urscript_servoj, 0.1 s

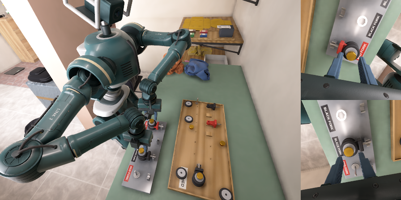R joints 52 87 -69 142 -105 81 144, 263 -301 115, 0 0 -100, 100 4 0, 35. L joints 98 -13 -108 103 -86 70 -146, 253 -122 113, 0 0 -100, -98 -19 0, 35. Torso joints 415. Base. Camera 445 -577 703, -28 68 -68, 95 32 -7
servoj([0.9087, 1.5159, -1.2112, 2.4801, -1.8290, 1.4149, 2.5131]) # right
rq_move(173) # right
servoj([1.7064, -0.2192, -1.8779, 1.7910, -1.5094, 1.2145, -2.5467]) # left
rq_move(175) # left
set_torso([0.415])
set_base([0.000, 0.000, 0.0000])

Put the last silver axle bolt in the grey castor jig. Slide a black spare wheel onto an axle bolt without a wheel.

servoj([0.9109, 1.5129, -1.2090, 2.4806, -1.8272, 1.4200, 2.5155]) # right
servoj([1.7074, -0.2161, -1.8778, 1.7955, -1.5107, 1.2132, -2.5450]) # left
set_base([0.007, -0.020, 0.0123])
